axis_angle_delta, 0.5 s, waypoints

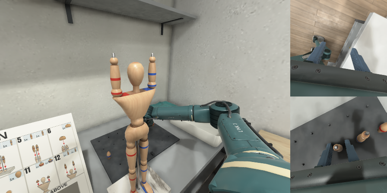R 590 -423 25, 55 -15 -83, -25 -97 0, 33. L 182 511 101, 1 0 -100, 99 10 1, 66. Base. Head -40 20. Camera 100 -60 462, 72 -60 -34, -64 -77 0

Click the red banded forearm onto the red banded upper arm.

right position: -0.1 0.0 0.0; rotation: -0.08 0.88 -0.46 0.1; gripper: 0.0
left position: 0.0 0.0 0.0
base: 0.0 0.0 0.0
head: 0.0 0.1
